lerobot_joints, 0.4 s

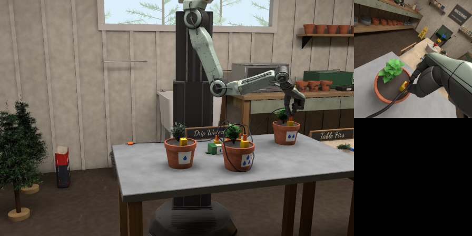R joints -63 17 94 33 -89 -45, 211 531 185, -9 -1 -100, -43 90 3, 3, tips 20 39 148, 21 70 150, 8 52 89, -13 48 80. Torso joints 783. Base. Camera 1983 -127 543, -98 1 -21, 1 100 0
{"j1.pos": -62.6, "j2.pos": 16.8, "j3.pos": 94.5, "j4.pos": 32.9, "j5.pos": -89.3, "j6.pos": -45.2, "grip.pos": 3, "thumb_x.pos": 19.8, "thumb_y.pos": 39.3, "thumb_z.pos": 148.4, "index_x.pos": 21.3, "index_y.pos": 70.3, "index_z.pos": 150.3, "middle_x.pos": 8.0, "middle_y.pos": 52.5, "middle_z.pos": 89.4, "ring_x.pos": -13.1, "ring_y.pos": 48.3, "ring_z.pos": 79.5, "t1.pos": 783.3, "forward.pos": 0.0, "left.pos": 0.0, "turn_left.pos": 0.0}

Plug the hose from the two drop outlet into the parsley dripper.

{"j1.pos": -62.6, "j2.pos": 16.7, "j3.pos": 93.6, "j4.pos": 32.9, "j5.pos": -88.4, "j6.pos": -45.8, "grip.pos": 0, "thumb_x.pos": 18.9, "thumb_y.pos": 41.5, "thumb_z.pos": 148.5, "index_x.pos": 22.1, "index_y.pos": 65.8, "index_z.pos": 150.5, "middle_x.pos": 8.0, "middle_y.pos": 52.8, "middle_z.pos": 88.9, "ring_x.pos": -13.1, "ring_y.pos": 48.3, "ring_z.pos": 79.6, "t1.pos": 783.2, "forward.pos": -0.1, "left.pos": 0.0, "turn_left.pos": 0.0}
